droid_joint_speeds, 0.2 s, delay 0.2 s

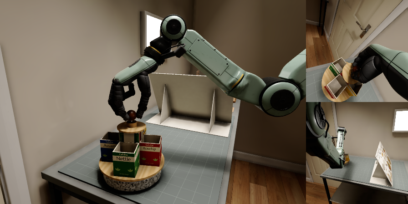R joints -40 37 91 13 -92 -17, 553 487 204, 0 1 -100, 47 88 1, 21, tips 20 35 149, 31 72 151, 8 77 149, -14 52 68. Torso joints 663. Base. Camera 123 780 375, 73 -64 -26, -66 -75 0

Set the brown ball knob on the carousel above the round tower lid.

[-0.34, 0.06, -0.12, -1.14, -0.18, 1.50, 0.95, 0.000, 0.000, 0.000, 0.000, 0.000, 0.000, 0.000, 0.000, 0.000, 0.000, 0.000, 0.000, 0.000, 0.000, 0.000, 0.00]
